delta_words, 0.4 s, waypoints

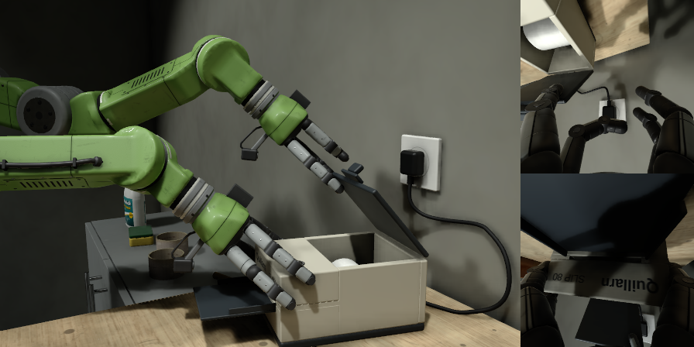R 35 251 636, 77 63 -1, -9 12 99, 126, tips 19 -82 141, 18 75 143, -18 75 144, -18 -80 142. L 123 129 775, 74 67 -2, 3 0 100, 105, tips 18 48 146, 18 -72 148, -18 18 116, -18 49 146. Camera 324, 0 17 99, 100 2 0

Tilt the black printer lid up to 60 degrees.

R right 2 down 3 tipaway 0 close 1t498541509i501455507m501454506r501560507 L right 15 up 11 away 4 tipaway 0 open 3t500500500i500496498m500500501r500501500
